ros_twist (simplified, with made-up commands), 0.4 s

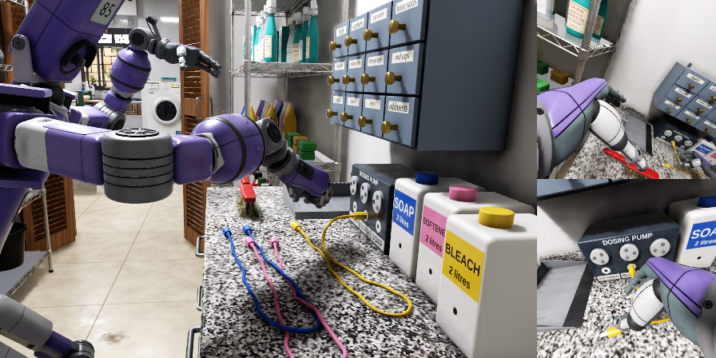R 655 -195 86, 26 59 -76, 86 -50 -10, 30, tips 15 16 124, 15 77 125, 6 44 74, -10 40 66. L 499 277 388, 27 -81 -51, -95 -30 -2, 96, tips 15 12 123, 21 -106 124, 4 -106 125, -13 -107 122. Base. Camera 246 -1057 338, 33 92 -21, 94 -33 2

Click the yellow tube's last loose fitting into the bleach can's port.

right_twist: {linear: {x: -0.026, y: 0.027, z: -0.023}, angular: {x: -0.15, y: -0.09, z: 0.65}}
right_gripper: {position: 0.030}
right_thumb: {thumb_x: 0.000, thumb_y: 0.000, thumb_z: 0.000}
right_index: {index_x: 0.000, index_y: 0.000, index_z: 0.000}
right_middle: {middle_x: 0.000, middle_y: 0.000, middle_z: 0.000}
right_ring: {ring_x: 0.000, ring_y: 0.000, ring_z: 0.000}
left_twist: {linear: {x: 0.000, y: 0.000, z: 0.000}, angular: {x: 0.00, y: 0.00, z: 0.00}}
left_gripper: {position: 0.096}
left_thumb: {thumb_x: 0.000, thumb_y: 0.000, thumb_z: 0.000}
left_index: {index_x: 0.000, index_y: 0.000, index_z: 0.000}
left_middle: {middle_x: 0.000, middle_y: 0.000, middle_z: 0.000}
left_ring: {ring_x: 0.000, ring_y: 0.000, ring_z: 0.000}
cmd_vel: {linear: {x: 0.000, y: 0.000}, angular: {z: 0.000}}
